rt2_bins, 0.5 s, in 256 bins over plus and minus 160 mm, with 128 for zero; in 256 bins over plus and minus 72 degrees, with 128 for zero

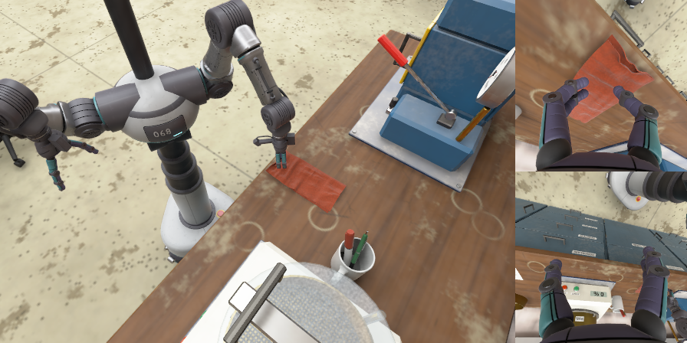R 240 -200 224, 13 13 -98, -71 71 0, 83, tips 0 -50 96, 8 49 97, -8 49 97. L 312 263 67, 14 8 -99, -88 47 -9, 26, tips 0 19 96, 8 -18 97, -8 -19 97. Camera 709 -7 738, -49 24 -84, 43 90 1

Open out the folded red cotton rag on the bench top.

0 128 128 128 128 128 128 0 128 128 128 128 128 128 128 128 128 139 120 117 122 141 73 175 128 128 128 128 128 128 128 128 128
